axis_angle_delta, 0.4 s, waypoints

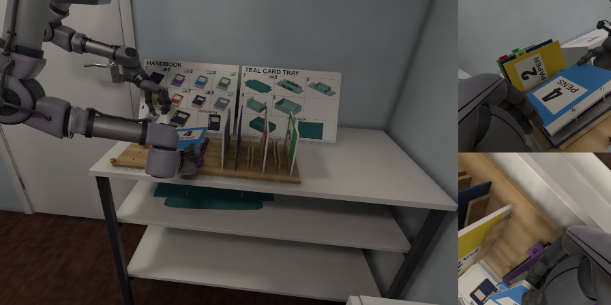R 280 -111 77, 29 94 16, 24 9 -97, 0, tips 15 39 125, 21 54 124, 5 54 125, -11 54 121, -30 56 109. L 181 164 104, 11 -42 -90, -81 49 -33, 30, tips 15 -24 124, 22 -69 126, 5 -69 125, -11 -40 66, -27 -38 60. Base. Camera 192 -885 491, 23 85 -48, 97 -24 5

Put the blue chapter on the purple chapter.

right position: 0.1 0.0 -0.8; rotation: -0.94 0.30 -0.18 12.6; gripper: 0.0; thumb: 0.5 3.4 -1.7; index: -0.1 -1.7 -0.8; middle: 0.0 -1.0 -0.5; ring: 0.0 -0.2 -0.1; little: -0.1 -0.1 0.0
left position: 0.0 0.0 0.0; gripper: 3.0; thumb: 0.0 0.0 0.0; index: 0.0 0.0 0.0; middle: 0.0 0.0 0.0; ring: 0.0 0.0 0.0; little: 0.0 0.0 0.0
base: 0.0 0.0 0.0
